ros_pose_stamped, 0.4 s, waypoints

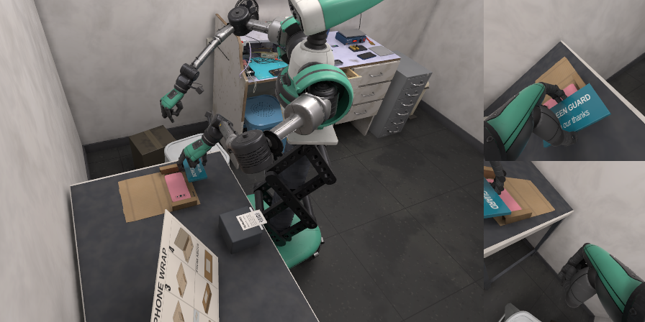R 528 -111 92, 0 0 -100, 78 62 0, 0, tips 21 44 80, 17 47 124, 6 43 75, -10 41 66, -22 38 59. L 419 143 70, 0 -2 -100, -94 -34 1, 68, tips 15 -6 124, 24 -88 125, 6 -90 125, -10 -42 56, -22 -41 51. Base. Camera 336 1066 995, -8 -72 -69, -100 3 9
right_pose: {position: {x: 0.5279, y: -0.1110, z: 0.0922}, orientation: {x: 0.433, y: 0.901, z: -0.001, w: 0.002}}
right_gripper: {position: 0.0000}
right_thumb: {thumb_x: 0.0209, thumb_y: 0.0442, thumb_z: 0.0801}
right_index: {index_x: 0.0173, index_y: 0.0474, index_z: 0.1241}
right_middle: {middle_x: 0.0063, middle_y: 0.0432, middle_z: 0.0746}
right_ring: {ring_x: -0.0098, ring_y: 0.0405, ring_z: 0.0660}
right_little: {little_x: -0.0221, little_y: 0.0383, little_z: 0.0594}
left_pose: {position: {x: 0.4187, y: 0.1430, z: 0.0701}, orientation: {x: 0.819, y: -0.574, z: 0.004, w: 0.008}}
left_gripper: {position: 0.0683}
left_thumb: {thumb_x: 0.0145, thumb_y: -0.0056, thumb_z: 0.1245}
left_index: {index_x: 0.0242, index_y: -0.0882, index_z: 0.1255}
left_middle: {middle_x: 0.0063, middle_y: -0.0896, middle_z: 0.1254}
left_ring: {ring_x: -0.0100, ring_y: -0.0420, ring_z: 0.0561}
left_little: {little_x: -0.0217, little_y: -0.0414, little_z: 0.0511}
base: {forward: 0.0000, left: 0.0000, turn_left: 0.000}

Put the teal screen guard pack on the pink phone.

right_pose: {position: {x: 0.5281, y: -0.1114, z: 0.0920}, orientation: {x: 0.433, y: 0.901, z: -0.001, w: 0.002}}
right_thumb: {thumb_x: 0.0208, thumb_y: 0.0443, thumb_z: 0.0801}
right_index: {index_x: 0.0172, index_y: 0.0476, index_z: 0.1242}
right_middle: {middle_x: 0.0063, middle_y: 0.0432, middle_z: 0.0745}
right_ring: {ring_x: -0.0098, ring_y: 0.0405, ring_z: 0.0659}
right_little: {little_x: -0.0214, little_y: 0.0387, little_z: 0.0594}
left_pose: {position: {x: 0.4768, y: 0.2028, z: 0.0671}, orientation: {x: 0.833, y: -0.554, z: 0.004, w: 0.006}}
left_gripper: {position: 0.0533}
left_thumb: {thumb_x: 0.0165, thumb_y: -0.0242, thumb_z: 0.1235}
left_index: {index_x: 0.0229, index_y: -0.0751, index_z: 0.1252}
left_middle: {middle_x: 0.0062, middle_y: -0.0846, middle_z: 0.1252}
left_ring: {ring_x: -0.0106, ring_y: -0.0424, ring_z: 0.0556}
left_little: {little_x: -0.0215, little_y: -0.0417, little_z: 0.0507}
